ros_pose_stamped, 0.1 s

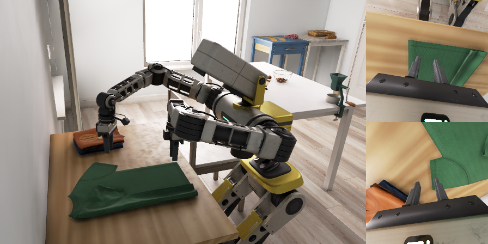R 529 -241 71, 3 7 -100, 44 89 7, 34. L 288 -107 67, 5 7 -100, 9 99 7, 31. Base. Camera 659 933 710, -33 -85 -41, -94 35 3
right_pose: {position: {x: 0.5295, y: -0.2413, z: 0.0714}, orientation: {x: 0.227, y: 0.973, z: 0.035, w: 0.005}}
right_gripper: {position: 0.0339}
left_pose: {position: {x: 0.2881, y: -0.1075, z: 0.0674}, orientation: {x: 0.044, y: 0.998, z: 0.036, w: 0.024}}
left_gripper: {position: 0.0314}
base: {forward: 0.0000, left: 0.0000, turn_left: 0.000}

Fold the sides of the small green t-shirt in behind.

right_pose: {position: {x: 0.5441, y: -0.2321, z: 0.0565}, orientation: {x: 0.247, y: 0.968, z: 0.035, w: 0.008}}
left_pose: {position: {x: 0.2777, y: -0.1290, z: 0.0540}, orientation: {x: 0.026, y: 0.999, z: 0.036, w: 0.015}}
base: {forward: -0.0001, left: 0.0000, turn_left: 0.000}
